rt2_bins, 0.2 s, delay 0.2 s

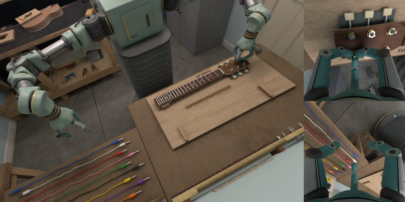R 420 -483 165, 0 0 -100, -36 93 0, 80, tips 0 -48 147, 42 24 147, -42 24 147. L 387 476 49, 4 -11 -99, 41 -91 12, 8, tips 0 11 132, 10 -7 132, -11 -5 132. Base. Camera 825 -177 739, -53 9 -84, 41 90 -16

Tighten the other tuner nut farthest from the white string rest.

0 128 128 128 128 128 128 112 128 128 128 128 128 128 128 128 128 128 128 128 129 126 114 255 128 128 128 128 128 128 128 128 128 128 128 128
